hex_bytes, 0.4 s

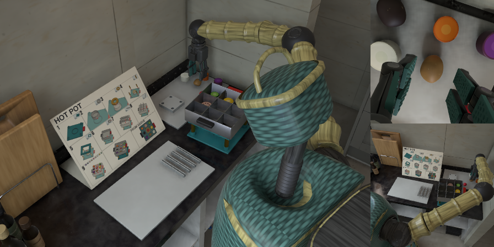R 53 1041 1522, 0 100 -1, 78 0 -62, 52. Base. Camera 1121, 0 67 74, 100 1 0

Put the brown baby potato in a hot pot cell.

8097F39568108157E388E800800800
